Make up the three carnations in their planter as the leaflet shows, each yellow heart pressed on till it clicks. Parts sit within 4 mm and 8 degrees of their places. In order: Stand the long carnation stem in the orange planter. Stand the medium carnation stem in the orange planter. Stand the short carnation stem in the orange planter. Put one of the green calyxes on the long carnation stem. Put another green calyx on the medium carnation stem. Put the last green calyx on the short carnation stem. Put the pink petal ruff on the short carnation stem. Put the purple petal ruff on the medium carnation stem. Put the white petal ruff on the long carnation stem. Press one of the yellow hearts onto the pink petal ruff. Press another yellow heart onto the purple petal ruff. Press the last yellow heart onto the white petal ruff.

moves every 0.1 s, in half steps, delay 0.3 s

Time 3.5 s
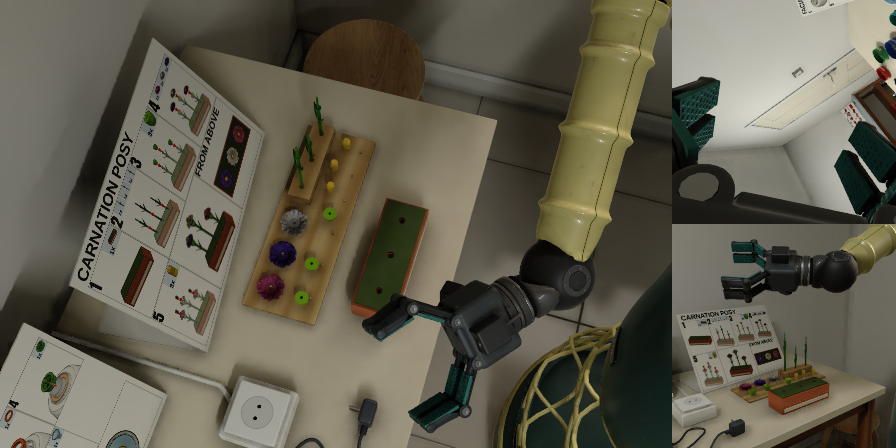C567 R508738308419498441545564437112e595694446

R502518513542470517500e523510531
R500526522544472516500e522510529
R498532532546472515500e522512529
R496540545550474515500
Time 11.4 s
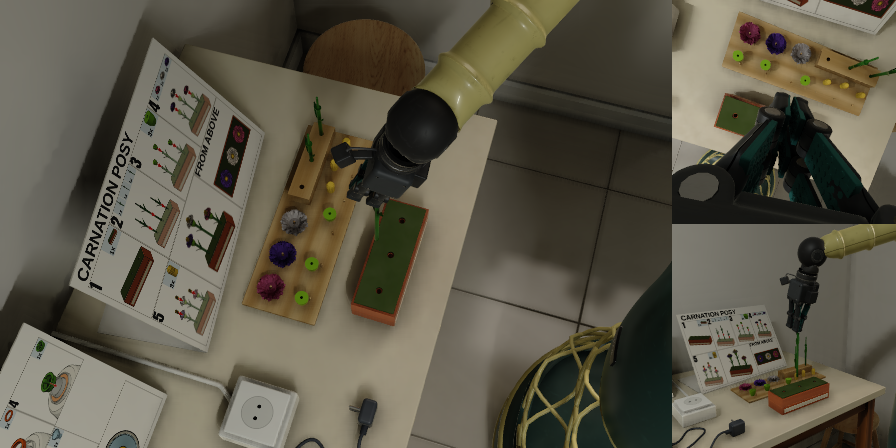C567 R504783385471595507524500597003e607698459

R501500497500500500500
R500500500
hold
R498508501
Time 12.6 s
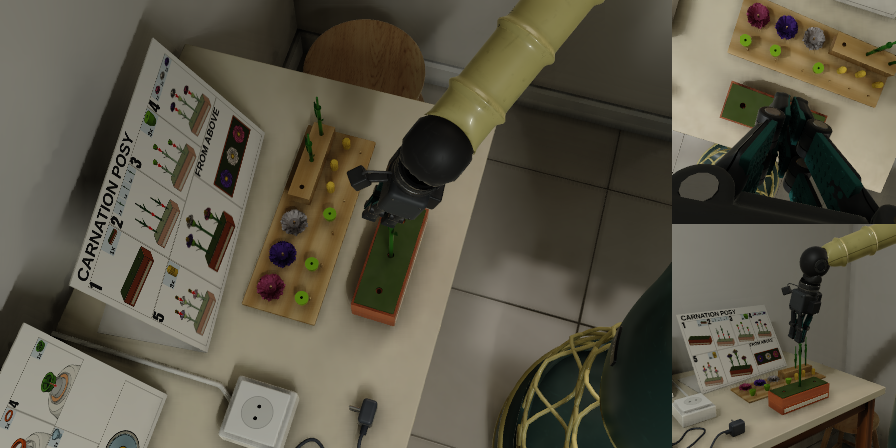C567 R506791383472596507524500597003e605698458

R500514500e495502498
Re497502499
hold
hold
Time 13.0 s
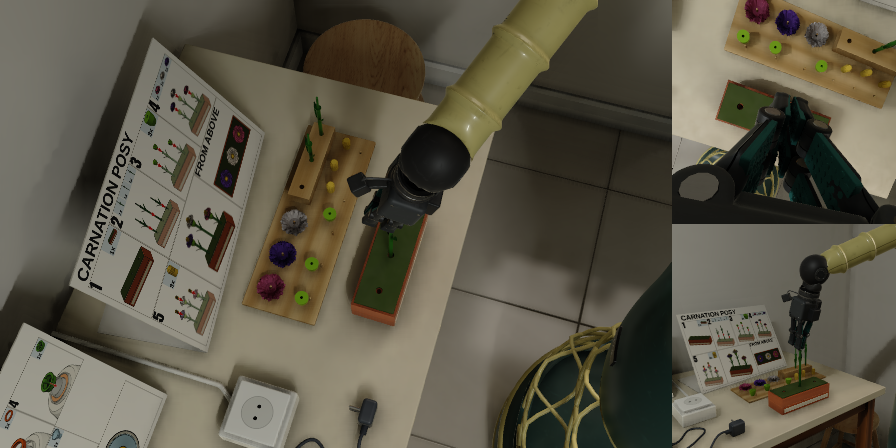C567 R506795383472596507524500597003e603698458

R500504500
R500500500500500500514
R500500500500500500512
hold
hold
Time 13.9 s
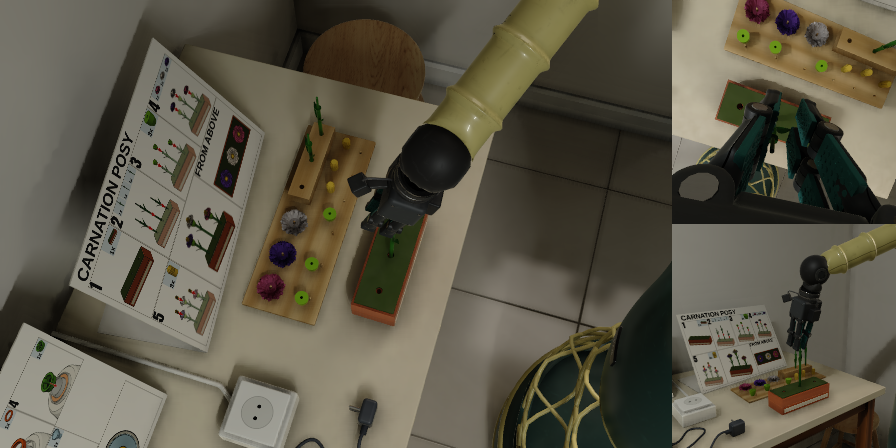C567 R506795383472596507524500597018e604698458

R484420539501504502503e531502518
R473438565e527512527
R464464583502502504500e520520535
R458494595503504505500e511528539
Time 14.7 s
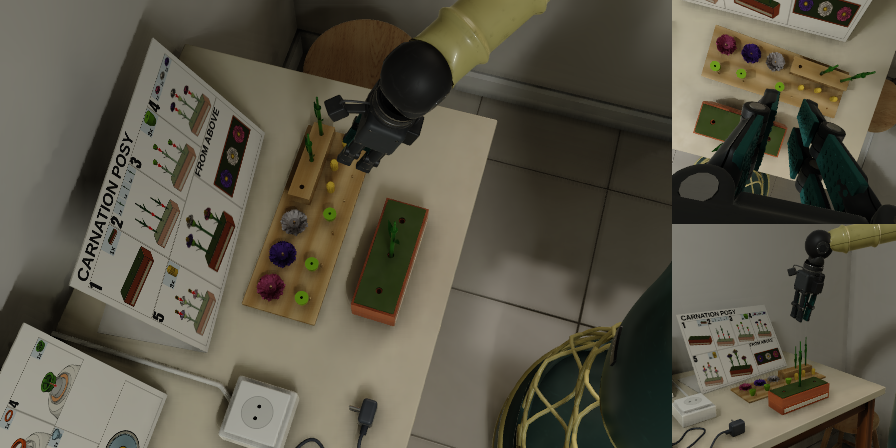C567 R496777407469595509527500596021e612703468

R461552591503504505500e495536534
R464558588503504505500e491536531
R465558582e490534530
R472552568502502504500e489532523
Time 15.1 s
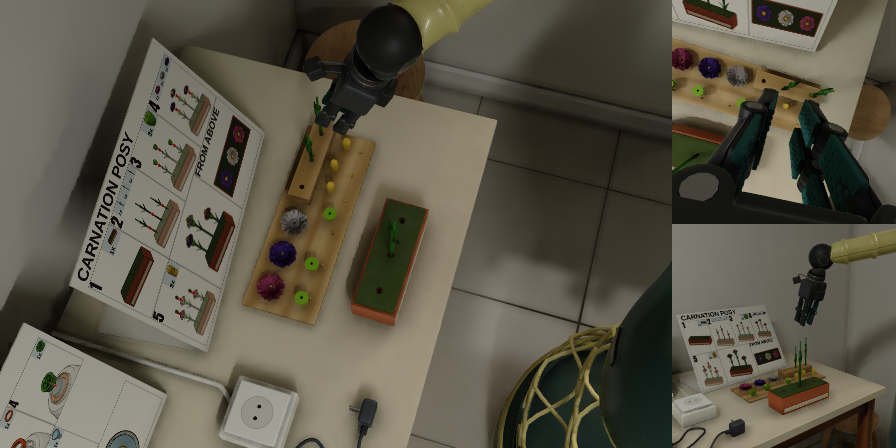C567 R488787427467594511530500595024e612711476

R479542551e490524516
R488524526e493512508
Re498504501
hold
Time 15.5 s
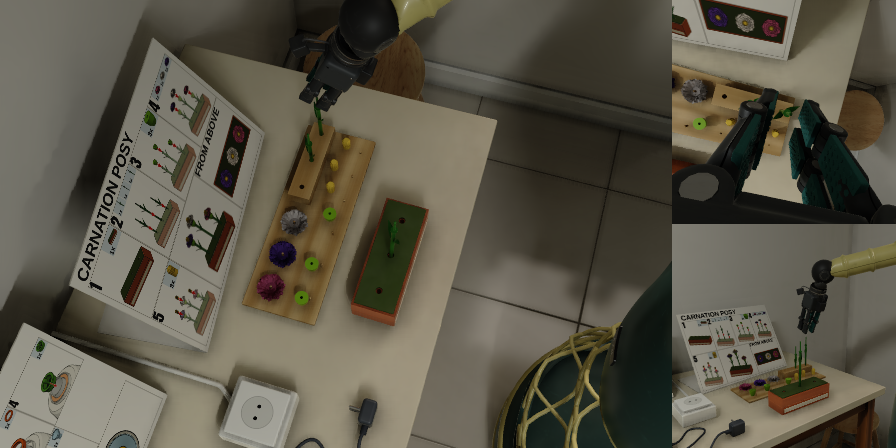C567 R482798442465593512531500595024e610718482

hold
R493518499500502500500
R487536500
R485542501500502500500e476512501
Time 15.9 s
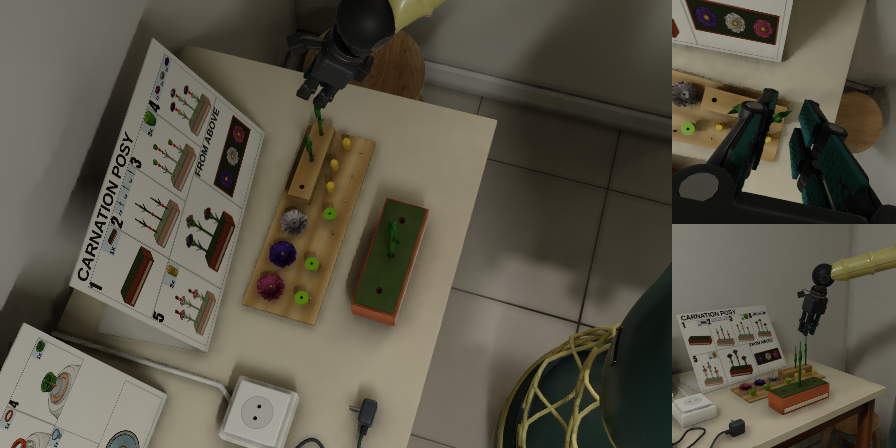C567 R481798443465593512531500595024e610719482

R487536505e479512504
R493524504e486508503
R496514500
R497506499
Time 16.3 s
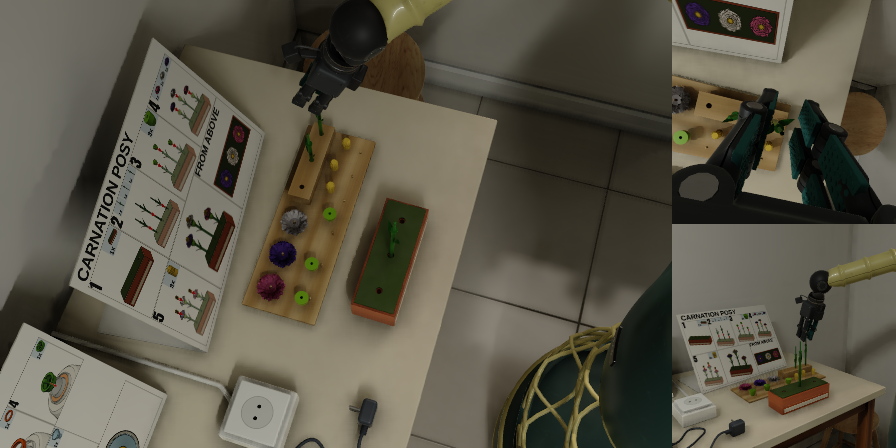C567 R478806444465593513533500594024e605720482

hold
hold
R499500498500500500476
hold
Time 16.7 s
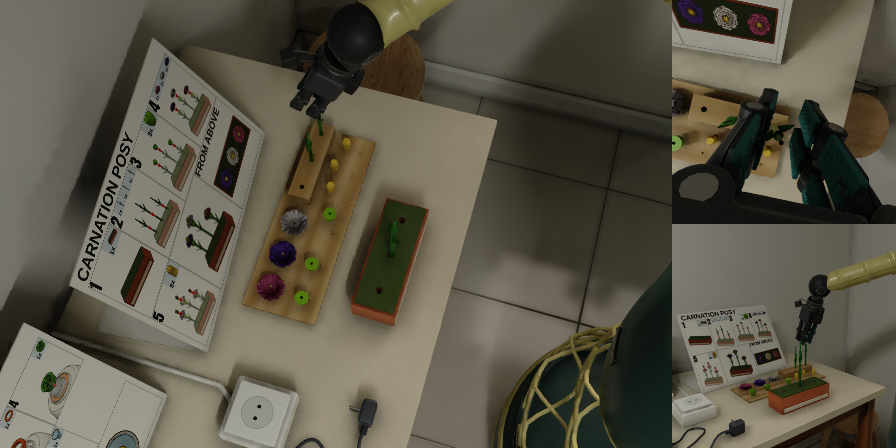C567 R478808444465593512533500594024e604721482

hold
R502498499
hold
hold
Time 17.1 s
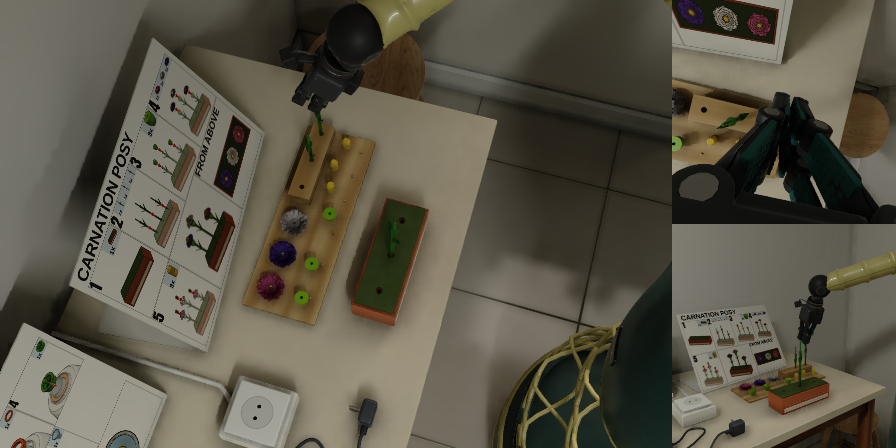C567 R477808444465593512533500594003e604721482

hold
R500474500
R499446498
R500418491e515480490
R502408481e515478486
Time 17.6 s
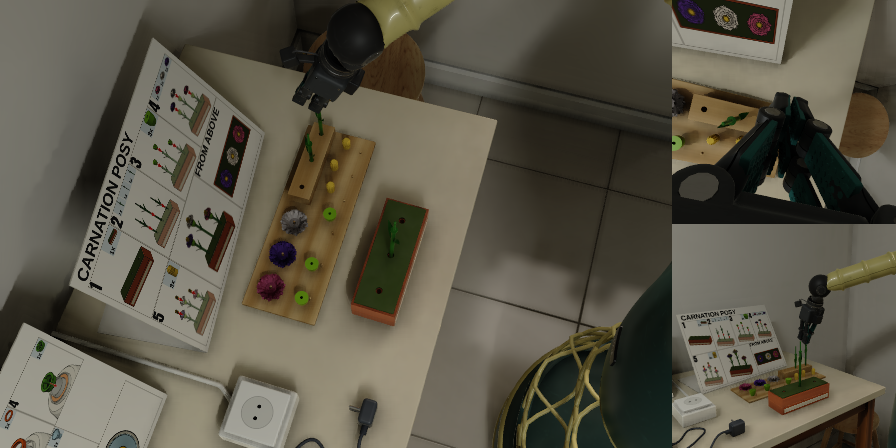C567 R478808444465593512533500594003e605720482

R505412462e510470475
R510428436e502464468
R513448415e494460462
R518472403e488462459
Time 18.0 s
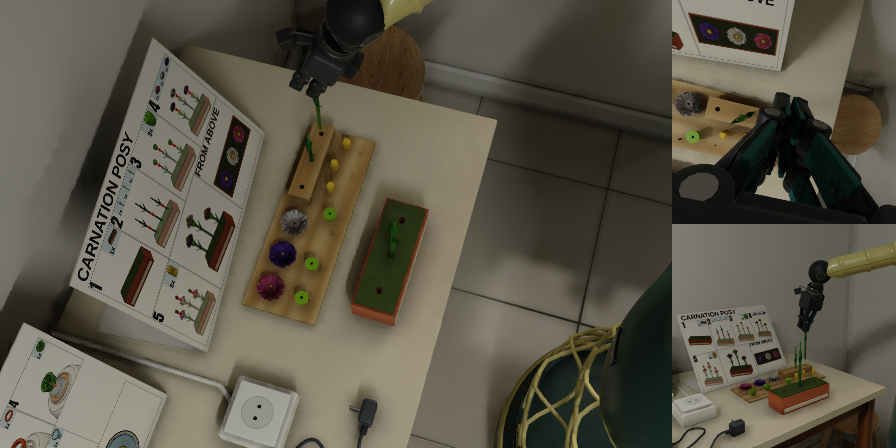C567 R478791441465593512533500594003e608715478

R520492398e485464456
R523502399e483468457
R523510399e480470456
R524516401e479472454
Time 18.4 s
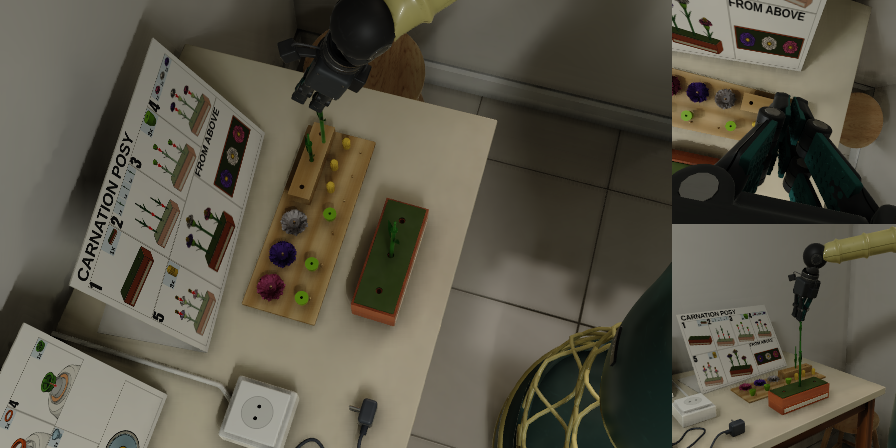C567 R481781423465593513533499594003e606707469

R526520401e479474454
R531522401e478474453
R533526405e477474451
R534528404e478474448
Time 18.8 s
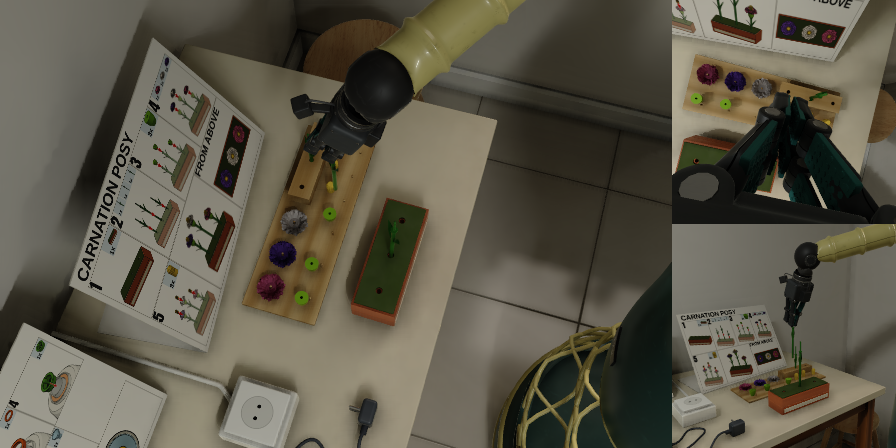C567 R486784401465593513533499594003e602700459

R541526408499502498500e482474446
R544524415e485476449
R541518430e493480459
R533512450e499486471
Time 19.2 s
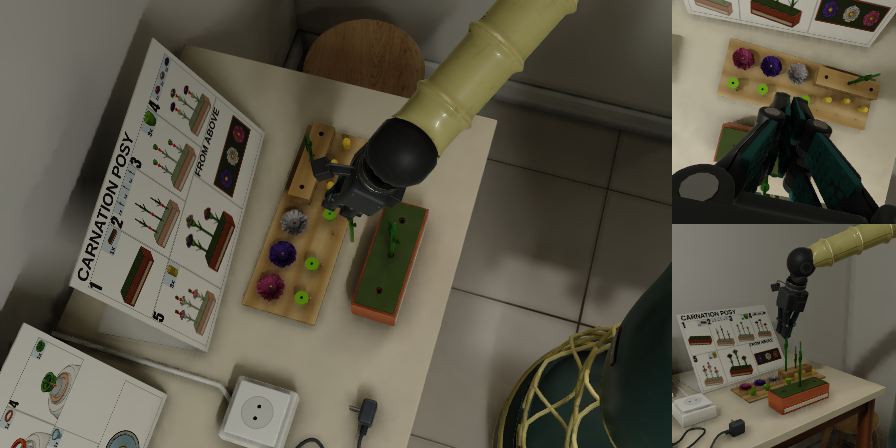C567 R494789381465593513533499594003e597694447

R519506475e501494488
R507502492e500498500
hold
hold
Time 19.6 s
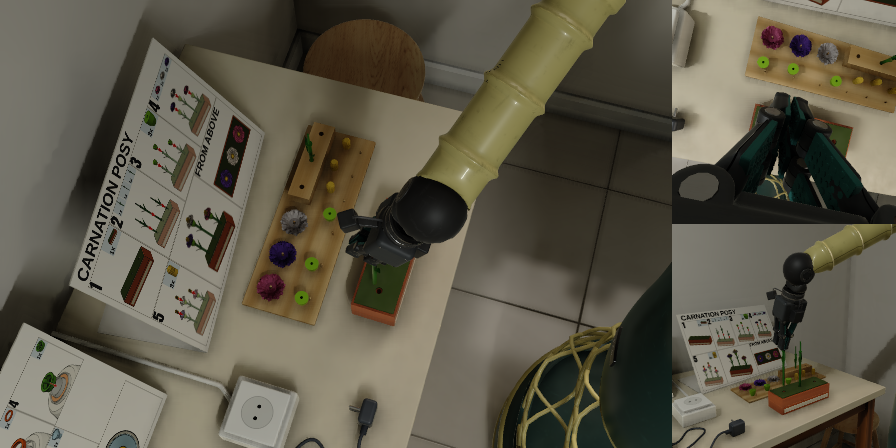C567 R502793368465593514534499594003e597690440

R500506500
R499514503498500501500
R499520503
R500520500
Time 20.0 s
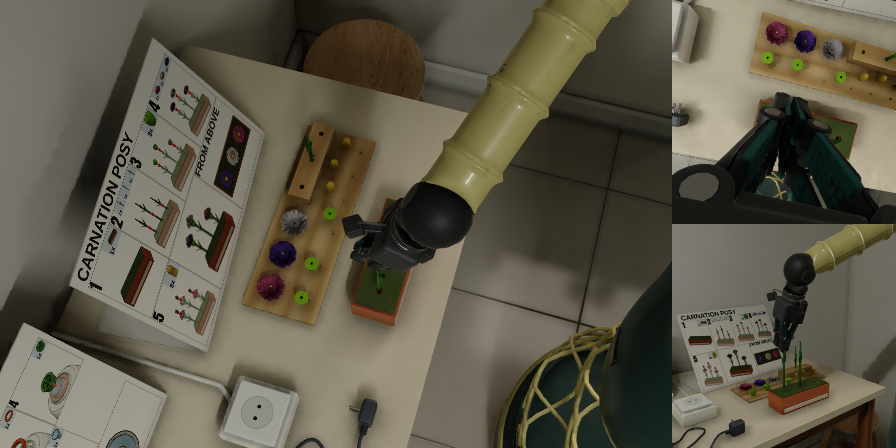C567 R502793367466593513534499594003e596691440

R501524497
R501528497
R500528500e486506498
R500524500
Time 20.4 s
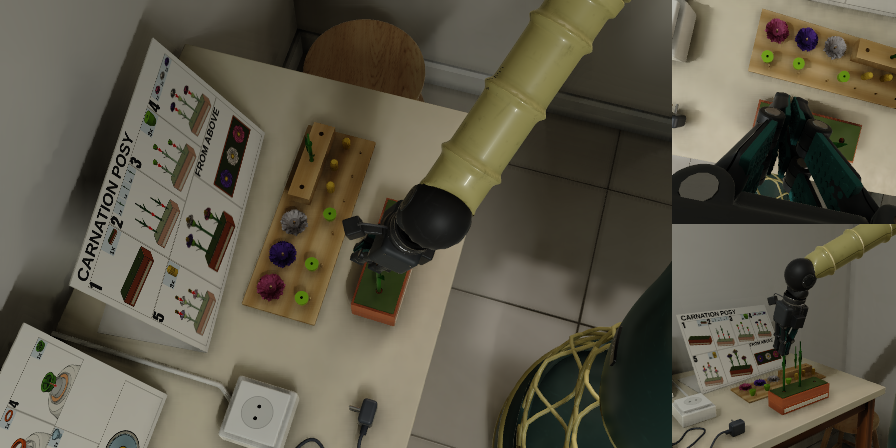C567 R502797368465593512534500594003e595691440

R500520500
R502514499
R500508500
R500506500
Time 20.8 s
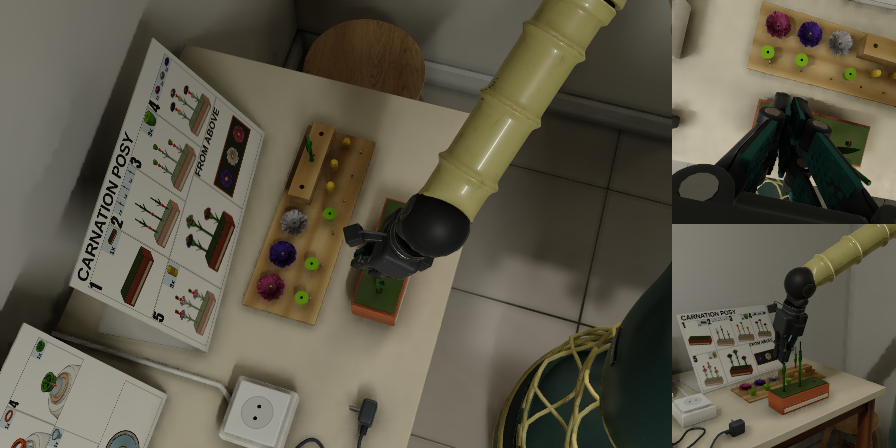C567 R502803368465593512534500594003e592692439

hold
hold
R500504500
R500500500500500500514
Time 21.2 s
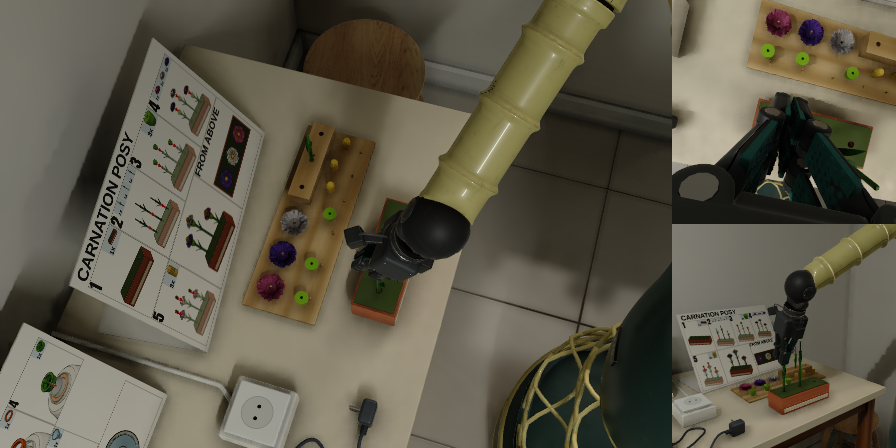C567 R502804368465593512534500594003e592692439

R500500500500500500512
R500500500
hold
R500496500
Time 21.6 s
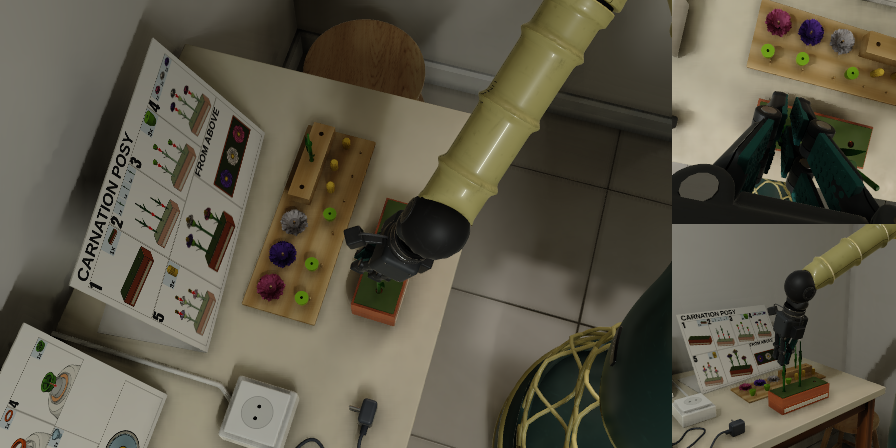C567 R502804368465593512534500594019e592692439

R500476500
R499450503e521498514
R496430511500498500500e531500525
R489424523500498500503e533502530
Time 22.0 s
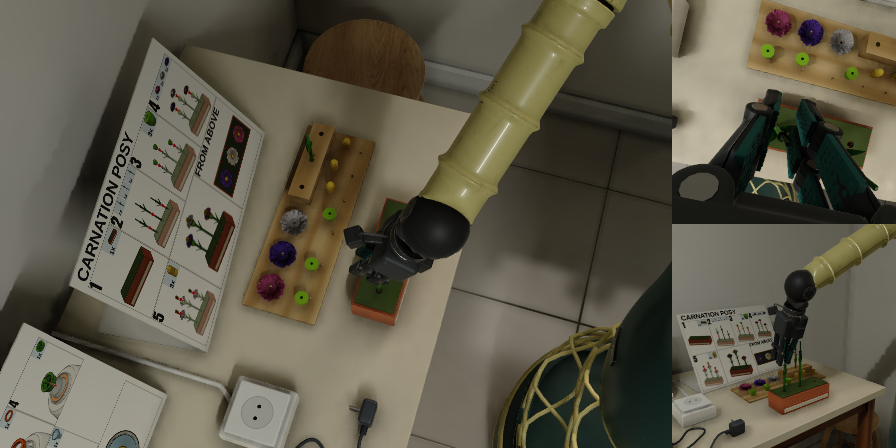C567 R502802368465593512534500594018e593691439

R483444542e527508536
R477472556501500502500e518516540
R470506573501498502500e509524545
R466524584501498502500e503530550
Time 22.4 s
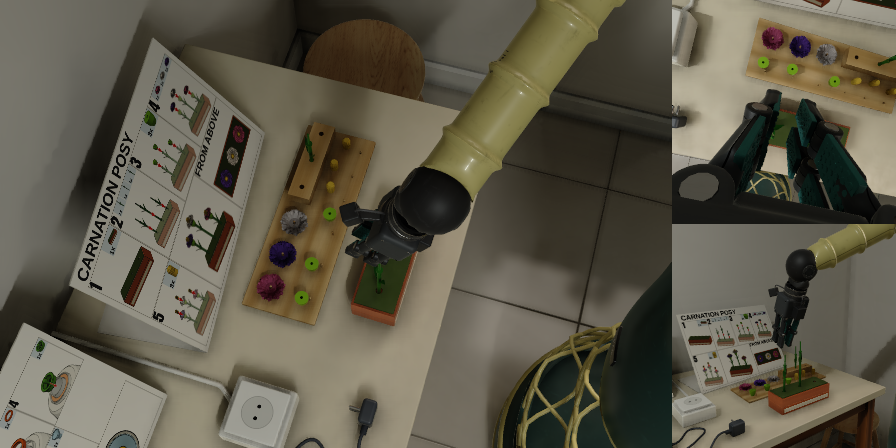C567 R500788373465593512533500594021e600692446

R465536587502498504500e501534551
R467542586502498504503e499536547
R468544583502498504500e499536547
R466542584502498504500e500536545
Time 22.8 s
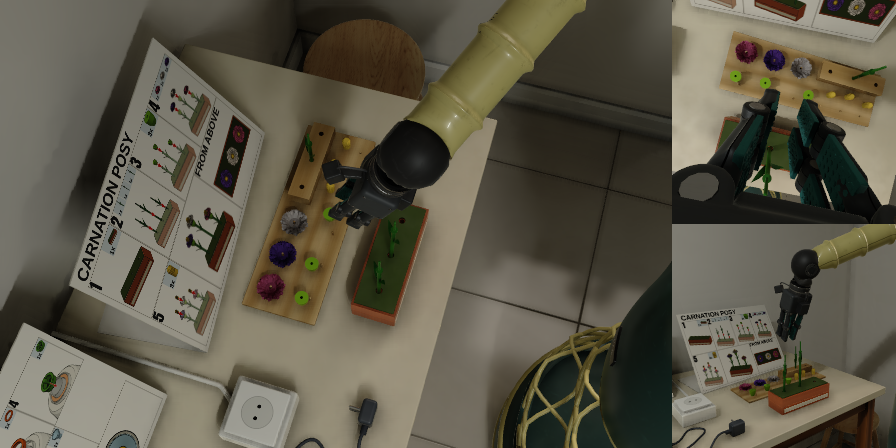C567 R493791390463592512532500595021e601698456

R467540586e500536545
R466536589501498502500e502538544
R465530587502496504500e505536540
R467524586e506536538
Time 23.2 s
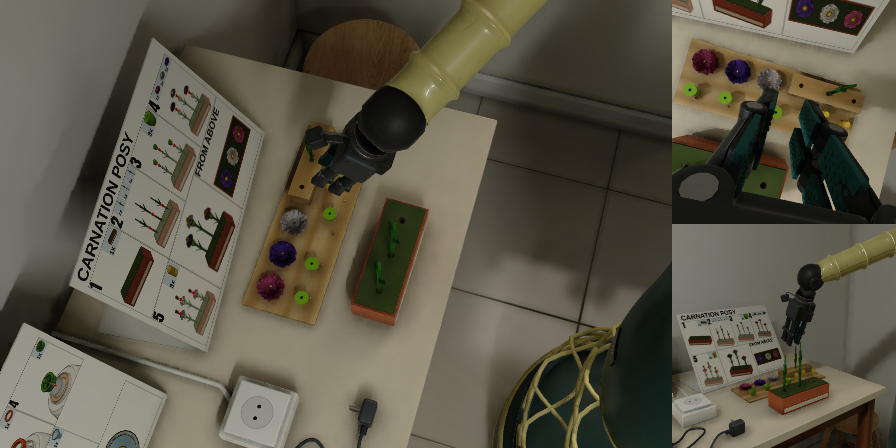C567 R486801408462592512530500595024e600707466

R472514573e505530531
R480510553e502522521
R489504528
hold
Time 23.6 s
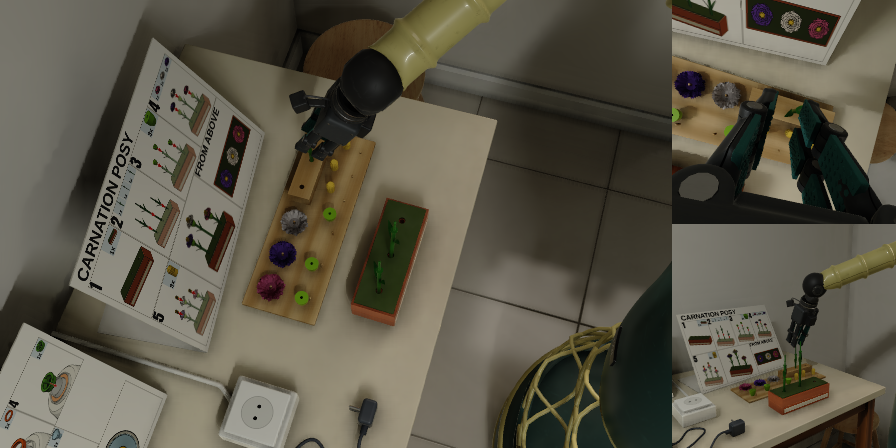C567 R479806426460591511528501596024e601714475

hold
hold
R492514497
R486528498503500501500
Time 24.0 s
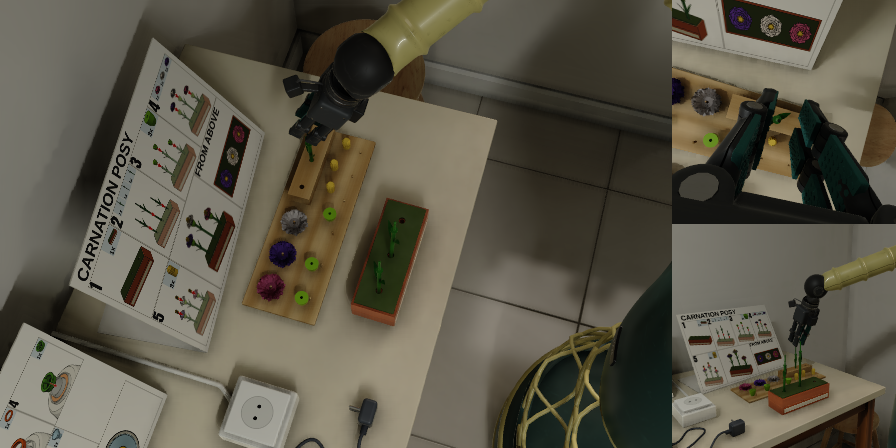C567 R478807430460591511528500596024e602716476

R482536500
R484534504
R488524504
R494514501
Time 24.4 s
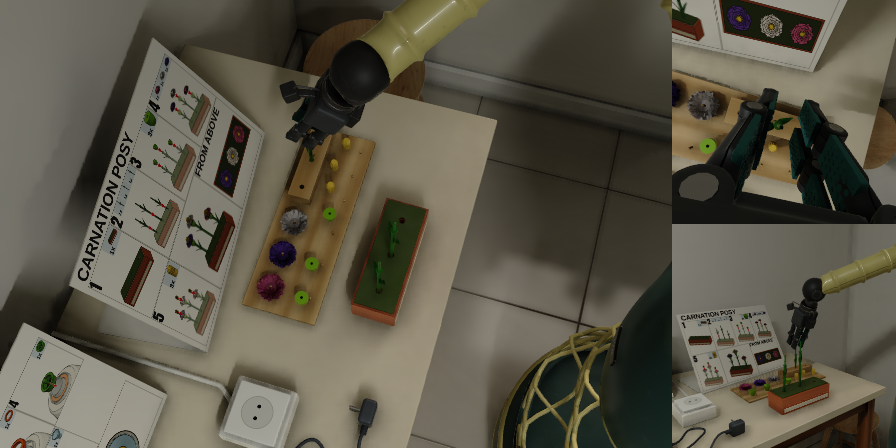C567 R475812430460591513528499596024e598716475

Re496508506
hold
R500500500
R500500500500500500476
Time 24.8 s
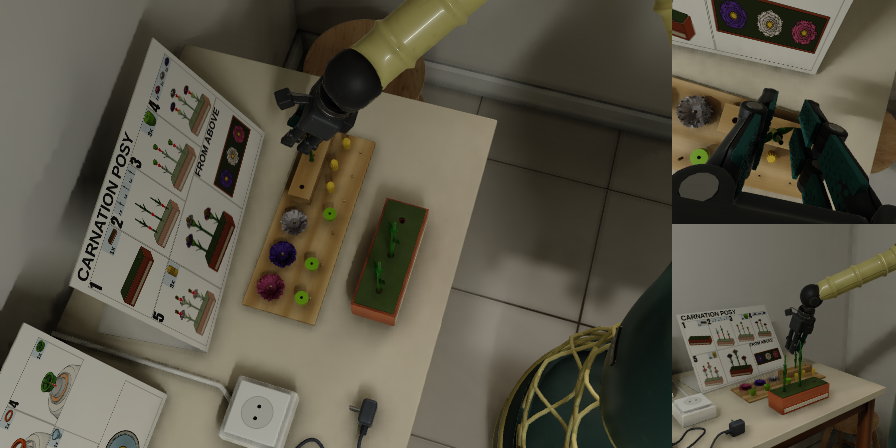C567 R473815430460591513528499596024e595718475

hold
hold
hold
hold
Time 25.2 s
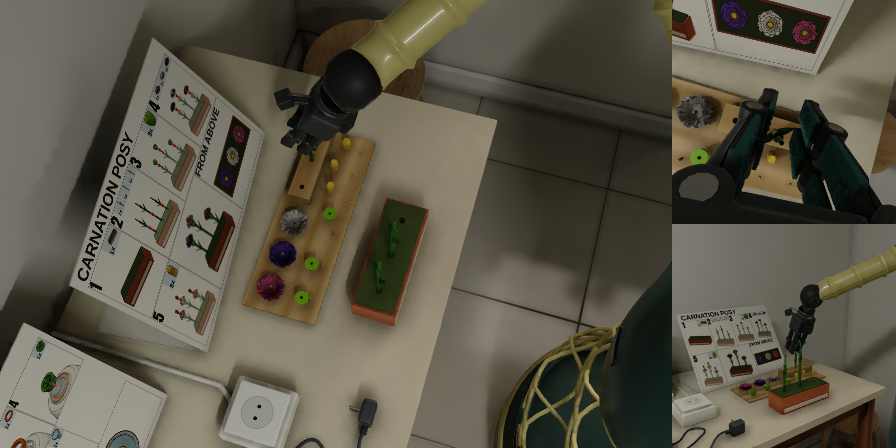C567 R473815430460591512528499596024e595718475

hold
hold
hold
hold
hold
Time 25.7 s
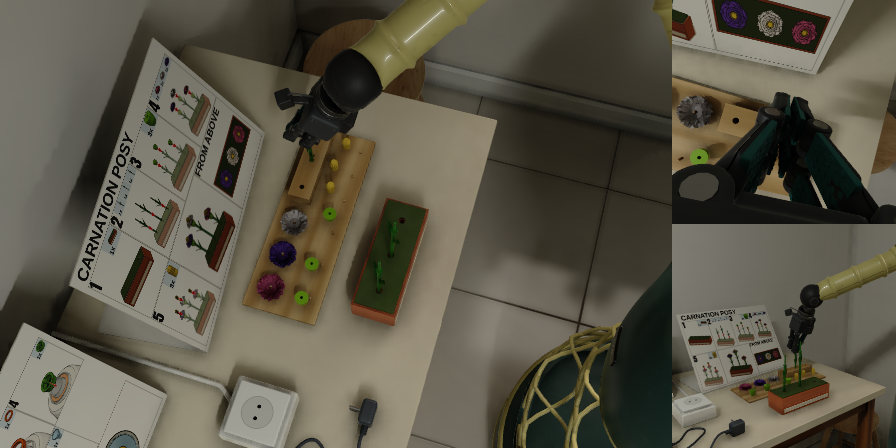C567 R473815430460591512528499596003e595718475

R500474500
R501450497
R507438492
R515444486e526484498
R536454469e532482497
R560464450e538474492
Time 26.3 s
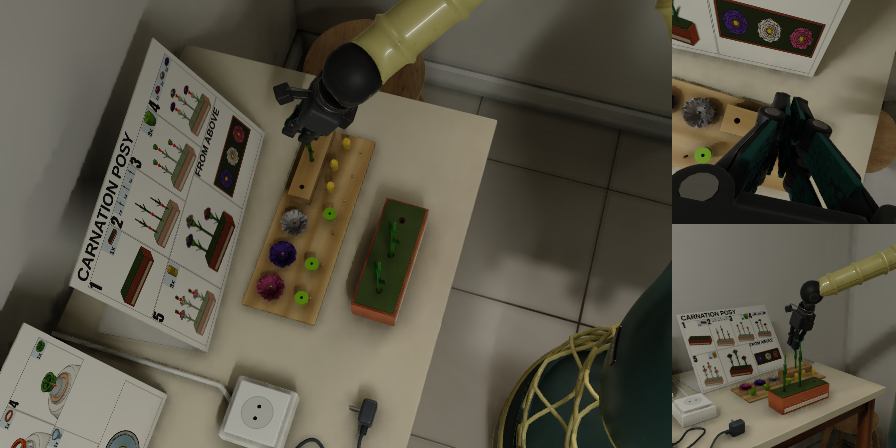C567 R474809430460591512528500596003e599715474

R576474437500502500500e541468488
R580484433499502498500e538470487
R580494433e535472485
R580498433e532474484
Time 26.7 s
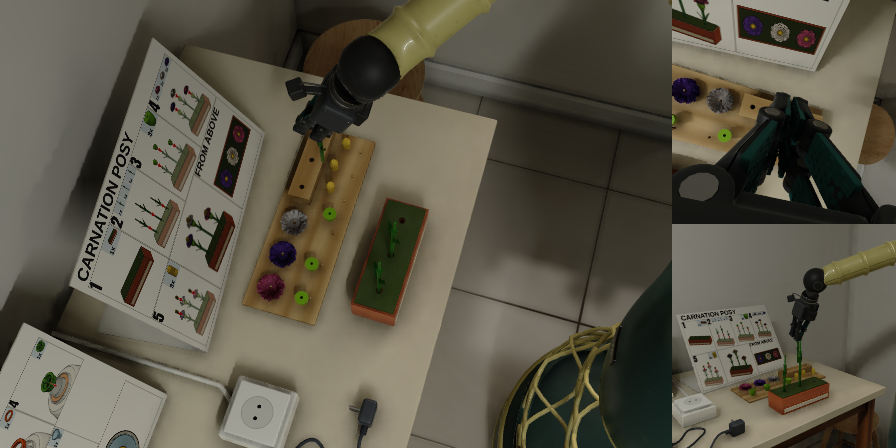C567 R483799422459590513529500596003e607710473

R579502431499502498500e529474481
R575506435e523476479
R559512448e516480483
R542512463e507486487
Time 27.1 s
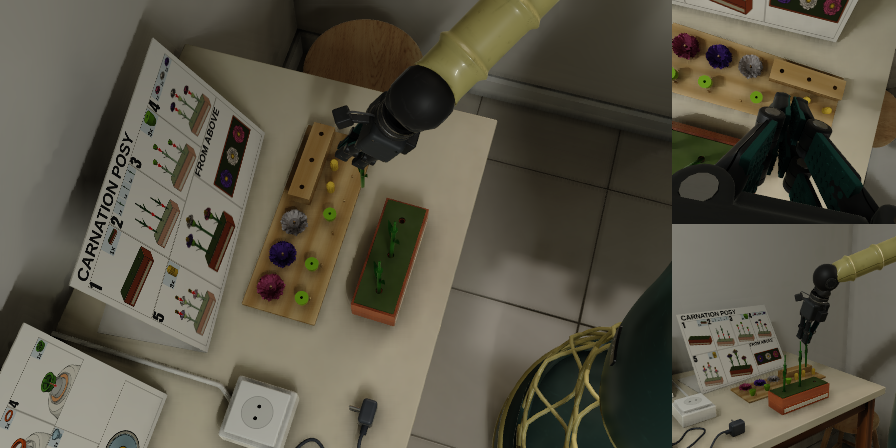C567 R500798408459591513530500596003e614704469

R521508480
R508504494
hold
hold
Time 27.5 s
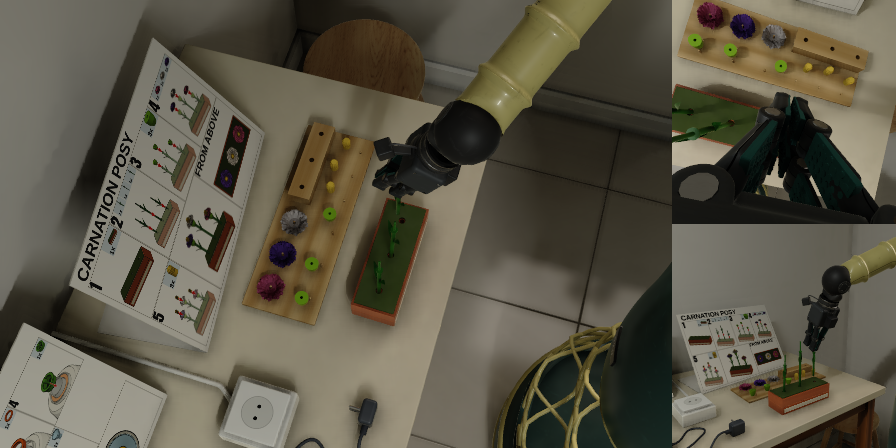C567 R512800398460591513530500595003e616700466

R499506498
R497514499
R497520499502500499500
R500522500
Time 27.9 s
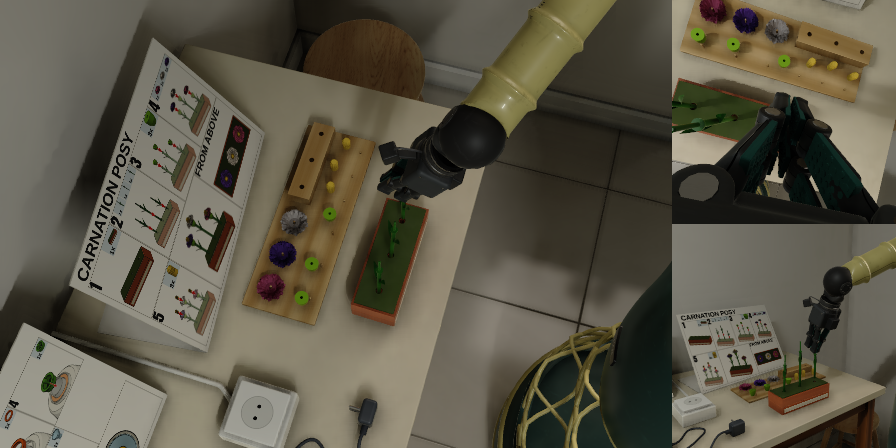C567 R512800398460591513530500595003e616700466

R502524499
R500528500
R500528500e484508504
R499526498
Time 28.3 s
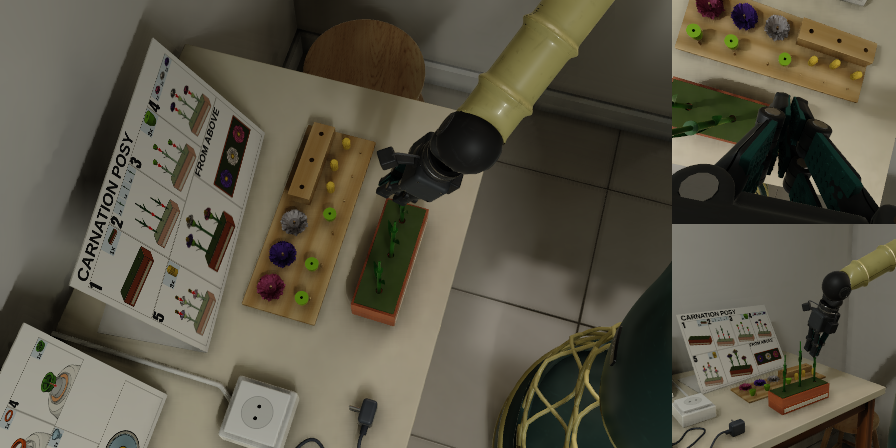C567 R512805398461591513530499595003e613700465

R500520500
R502512499
R502508499
hold
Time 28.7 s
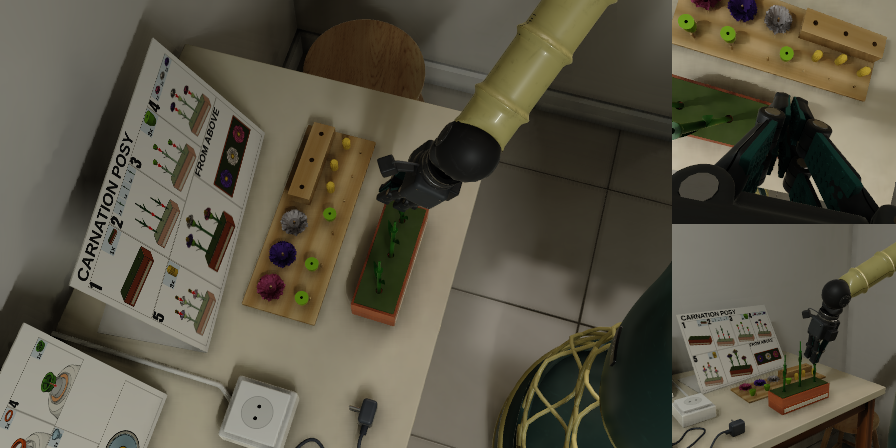C567 R512810398461591514530499595003e610701465

R500508500499500498500
hold
R500506500
R500504500
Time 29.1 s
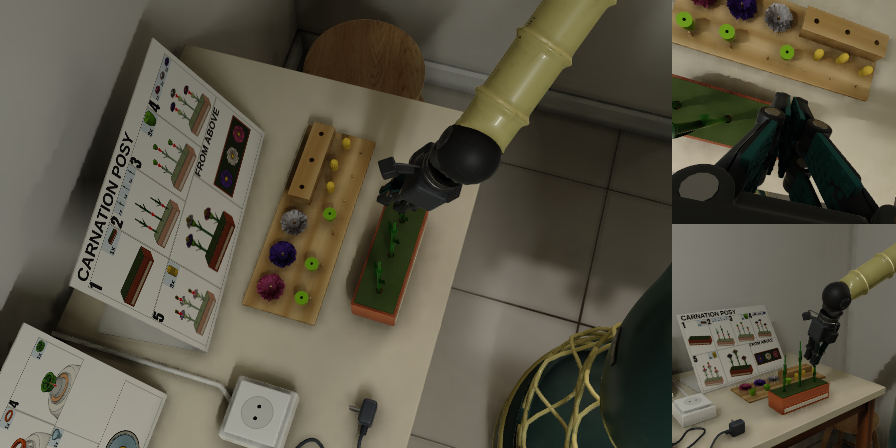C567 R512811398460591514530499595003e610701465

R500502500500500500514
R500500500500500500512
hold
hold
R499496498
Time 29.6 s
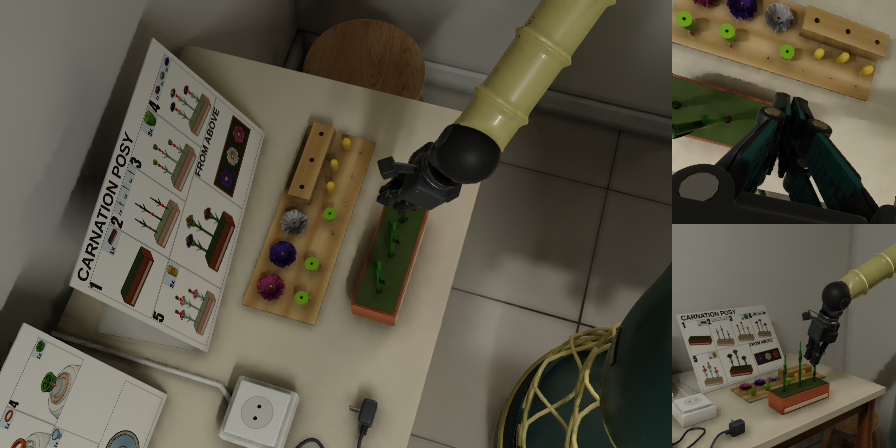C567 R512811398461591513530499595009e610701465

R496480500500498500500
R487466500500494500505
R463474503500488500500e492514515
R437496503500480500509e463528516
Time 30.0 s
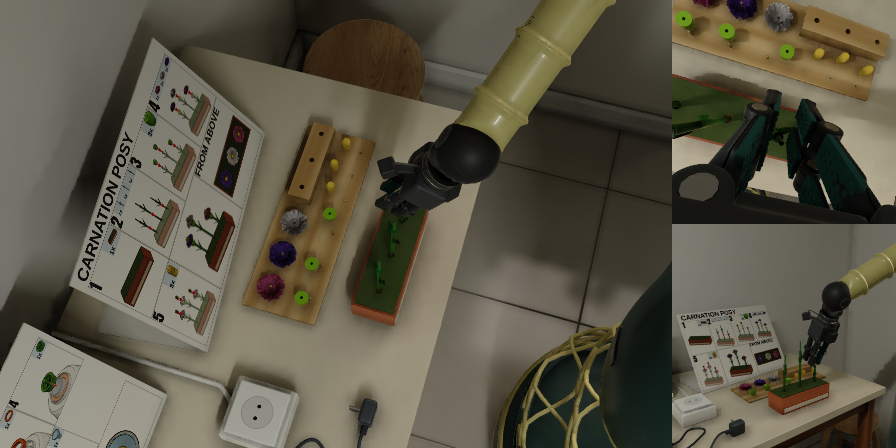C567 R512810398461591513530499595018e611701465

R417524499500472500500e441538516
R413538492498466501505e429544516
R419546482498462501500e427548515
R424552473499460503500e426548508
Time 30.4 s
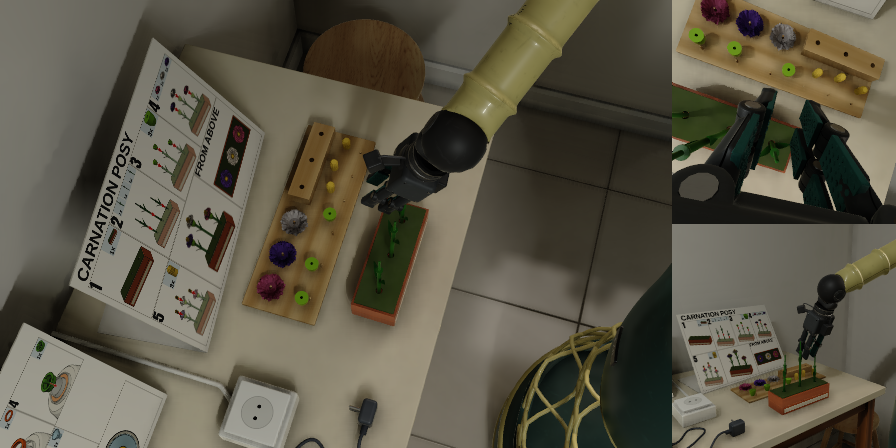C567 R502807399460591509519499598028e605706468

R433556456499462503500e422546497
R445554440499464503500e420542489
R466544437498472501500e435528482
R482530442498482501500e452516480
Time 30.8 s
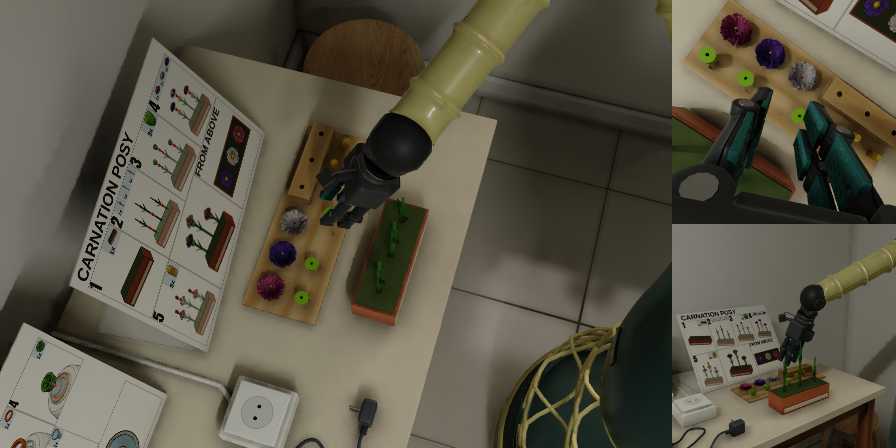C567 R485817394459591497492500600034e588716469

R495516464499490503500
hold
R502500499
R500500500500500500500
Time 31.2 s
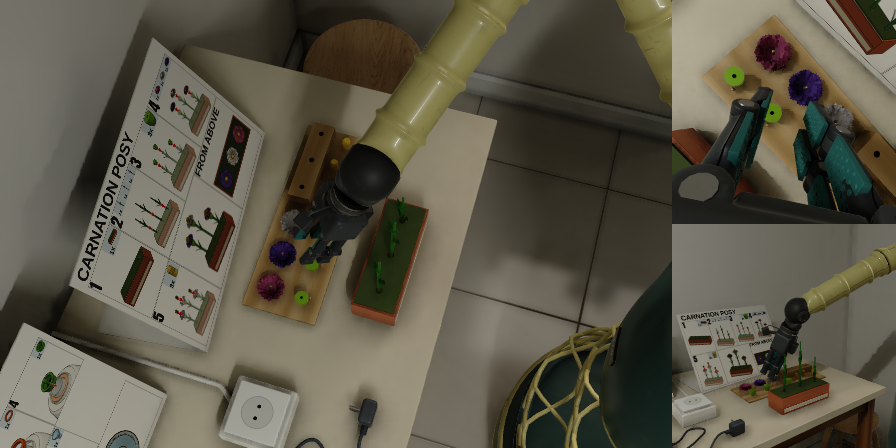C567 R479825382460591489474500597034e577720465

R498502496
R492514497
R485528496
R482536496
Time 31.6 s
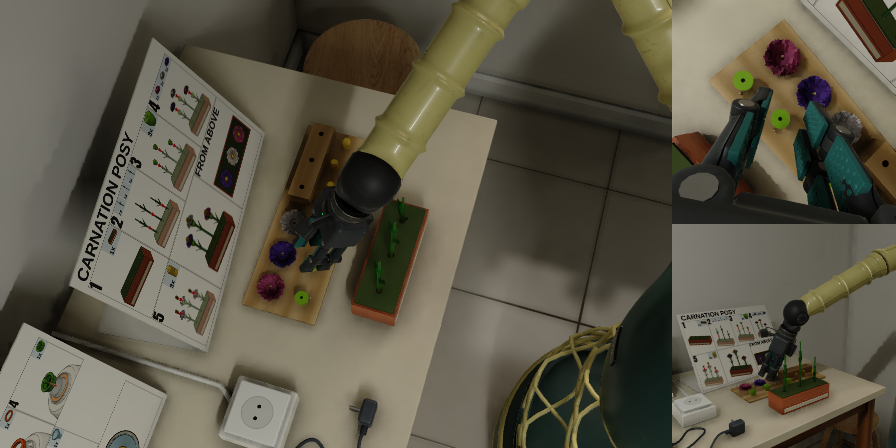C567 R479826382460591489473500596034e577720465

R484534495
R491524496e481512494
R494514496e487510497
R497506499
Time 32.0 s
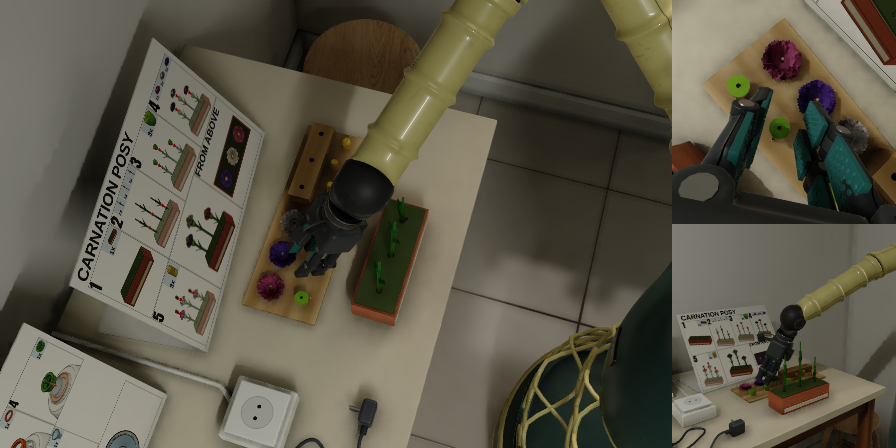C567 R475832381460591489473500596034e572722462

hold
hold
R499500498500500500467
hold
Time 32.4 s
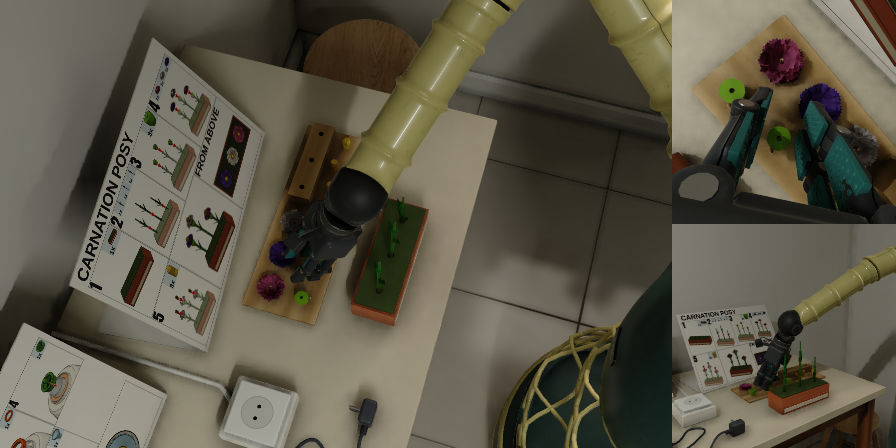C567 R474835381460591489473500596034e571723462

hold
R502498499
hold
hold
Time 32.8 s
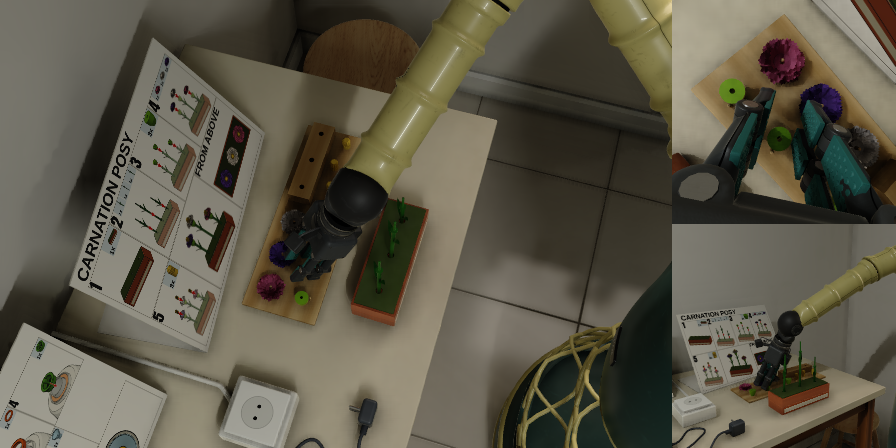C567 R474835380460591489473500596021e570723462

R500500500
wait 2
R500482500
R501462502500502500500
R509442509500508500500e530478507
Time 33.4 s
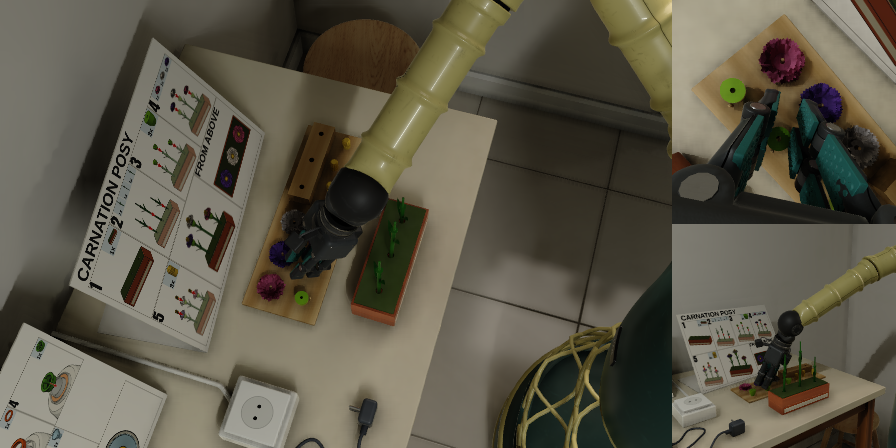C567 R474834380460591489473500596020e571723462

R517432516502512499500e543474510
R525420523502518499500e555464506
R531412525500522500500e562456502
R534406523500526500500e565450496
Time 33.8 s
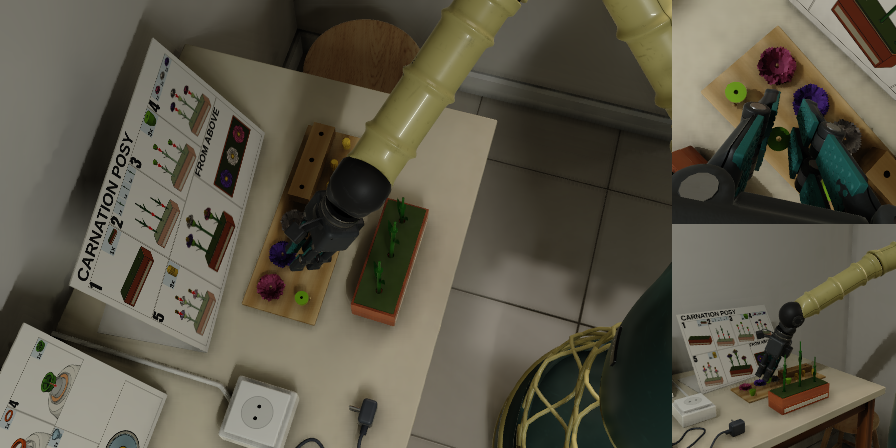C567 R476824382459591491478500598020e577719463

R538408521501530497500e564452490
R542408517501532497500e564452485
R547408512502532499500e565452483
R554414504502530499500e565452478
